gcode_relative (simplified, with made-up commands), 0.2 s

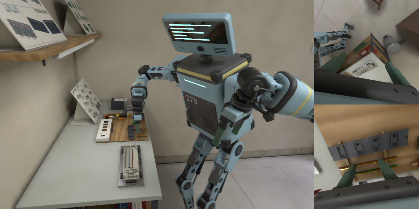R 300 -360 39, 0 0 -100, -41 -91 0, 63. L 340 401 363, 5 -25 -97, 98 18 0, 110. Base. Camera 881 819 715, -49 -79 -35, -85 52 2

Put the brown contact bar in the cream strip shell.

T1 G91 G1 X0.1 Y0.2 Z-0.6 A0.0 B0.0 C0.0 S23.3
